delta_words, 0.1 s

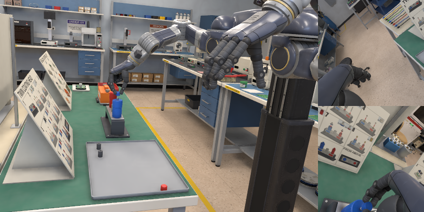R -151 266 1189, 0 100 0, -100 0 7, 9, tips 15 34 124, 24 57 126, 6 59 125, -10 43 56, -22 42 51. L 155 87 552, 0 100 0, 96 0 27, 96, tips 15 12 123, 21 -106 124, 4 -106 125, -13 -107 122, -28 -104 102. Base. Camera 1314, 2 26 97, 100 -8 0

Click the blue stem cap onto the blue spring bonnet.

R down 10 near 2 close 9t504524491i497487494m500491496r499499500l500500500 L right 0 B500500500
